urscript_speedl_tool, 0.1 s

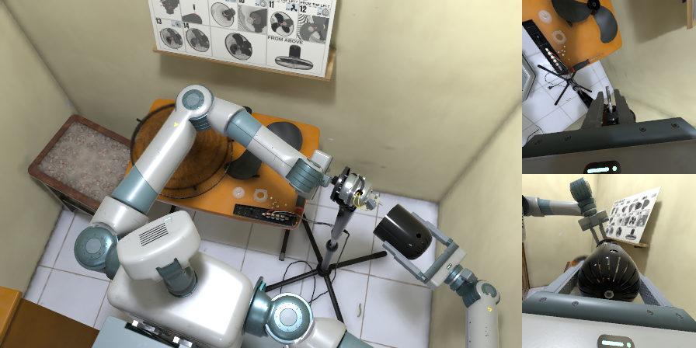R 352 1273 435, -70 3 71, 71 -1 70, 108. L 147 1275 615, 28 86 42, 44 -51 74, 25. Base. Camera 2259, -3 90 44, 100 3 0

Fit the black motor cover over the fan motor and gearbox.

speedl(in_tool([0.000, 0.000, 0.000, 0.00, 0.00, 0.00]), a=5) # right
rq_move(50) # right
speedl(in_tool([-0.005, 0.004, 0.002, 0.01, 0.05, -0.07]), a=5) # left
rq_move(255) # left
set_base([0.000, 0.000, 0.00])
